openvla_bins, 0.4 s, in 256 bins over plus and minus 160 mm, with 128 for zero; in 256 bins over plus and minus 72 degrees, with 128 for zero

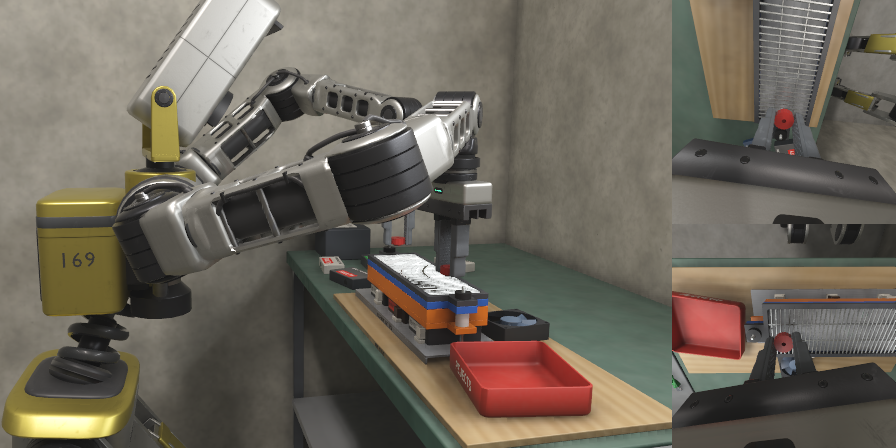R 160 58 908, -1 99 16, -45 -15 88, 23. L 107 23 1125, -1 99 16, -99 0 -12, 25. Base. Camera 1195, 1 -99 -16

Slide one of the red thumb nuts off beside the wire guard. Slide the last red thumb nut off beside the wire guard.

127 141 132 128 128 128 0 129 142 128 128 128 128 0 128 128 128
